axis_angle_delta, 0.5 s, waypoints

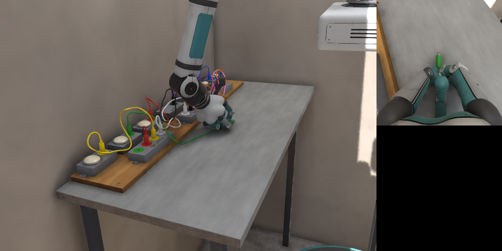R 454 17 11, -28 -64 -72, -32 77 -56, 16, tips 0 19 117, -2 3 131, 6 5 143, 14 -15 91, -8 -5 143. Base. Camera 78 1074 473, 41 -83 -38, -91 -42 -5

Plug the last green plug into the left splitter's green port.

position: 0.0 0.5 2.6; rotation: 0.70 -0.70 -0.15 1.5; gripper: 1.8; thumb: 0.0 0.5 -0.6; index: -1.2 0.2 -1.2; middle: -0.9 -0.1 -0.3; ring: -0.2 -0.2 0.2; little: 0.3 0.8 -0.2
